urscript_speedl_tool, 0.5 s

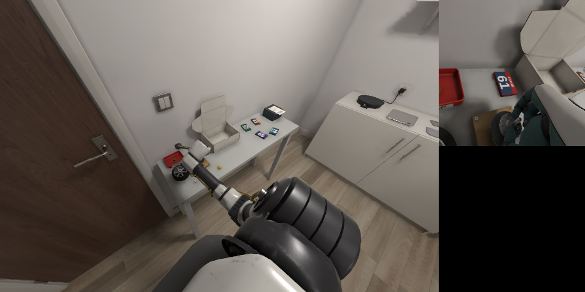R -114 653 551, -15 99 4, 13 -2 99, 7, tips 17 31 106, 18 61 108, 6 45 62, -10 43 56, -22 41 51. Base. Head -48 45. Camera 708, 0 71 71, 100 -1 0

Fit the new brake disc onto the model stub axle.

speedl(in_tool([-0.004, 0.000, 0.019, 0.00, 0.00, 0.00]), a=5)
rq_move(255)
set_thumb([0.000, 0.000, 0.000])
set_index([0.000, 0.000, 0.000])
set_middle([0.000, 0.000, 0.000])
set_ring([0.000, 0.000, 0.000])
set_little([0.000, 0.000, 0.000])
set_base([0.000, 0.000, 0.000])
set_head([0.00, 0.00])
